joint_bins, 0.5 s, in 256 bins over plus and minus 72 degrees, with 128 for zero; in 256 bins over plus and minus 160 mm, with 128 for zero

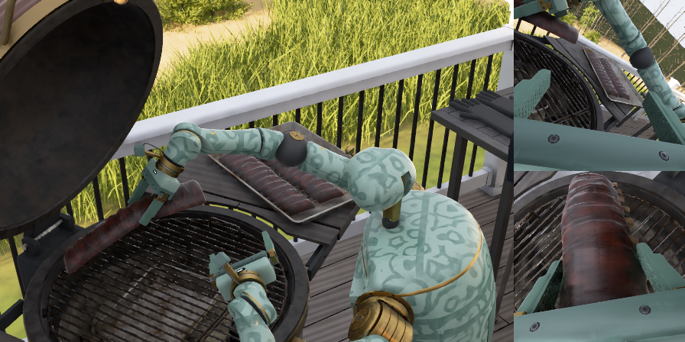R joints 122 8 -88 49 -101 77 -20, 719 -4 179, 49 43 -76, 65 -76 -1, 85. L joints 49 65 1 136 -79 54 1, 408 166 246, 38 -92 -7, -85 -38 37, 110. Torso joints 236. Camera 58 1274 1155, 23 -82 -52, -97 -26 -2

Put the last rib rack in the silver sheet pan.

135 163 124 176 116 130 166 186 128 128 128 128 128 128 128 255 128
